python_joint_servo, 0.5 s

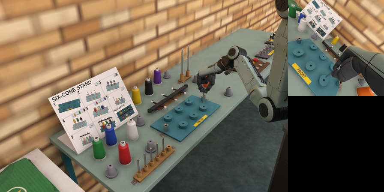R joints 12 -6 120 32 -85 -45, 492 42 964, 7 6 -100, 77 63 9, 0, tips 19 45 148, 22 67 150, 8 53 76, -14 51 67. Torso joints 774. Base. Camera -505 753 1667, 80 -29 -52, -38 -92 -7
arm.servo_j([0.204, -0.111, 2.094, 0.556, -1.483, -0.792])
arm.gripper.move(0.000)
arm.move_thumb(0.019, 0.045, 0.148)
arm.move_index(0.022, 0.067, 0.150)
arm.move_middle(0.008, 0.053, 0.076)
arm.move_ring(-0.014, 0.051, 0.067)
torso.move(0.774)
base.move(0.000, 0.000, 0.000)

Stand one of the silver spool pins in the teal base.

arm.servo_j([0.223, -0.113, 2.039, 0.567, -1.446, -0.849])
arm.move_thumb(0.021, 0.054, 0.146)
arm.move_index(0.024, 0.058, 0.147)
arm.move_ring(-0.014, 0.050, 0.068)
